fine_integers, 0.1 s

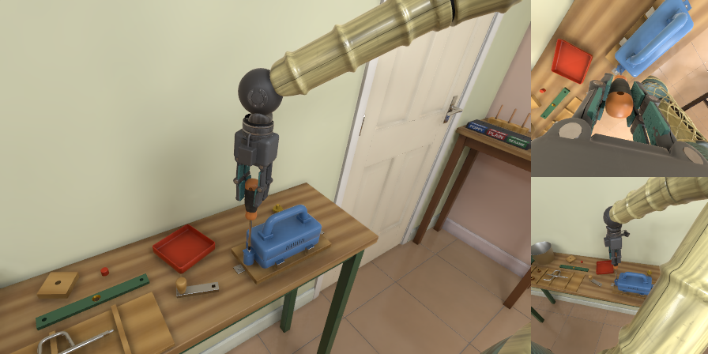R 658 -155 1101, -1 3 -100, -89 -45 -1, 32. Base. Camera 191 196 1514, 65 -54 -53, -60 -80 7
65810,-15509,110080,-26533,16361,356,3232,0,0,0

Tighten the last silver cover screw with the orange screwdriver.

65877,-15530,109859,-22243,21890,113,2312,-1,1,-1
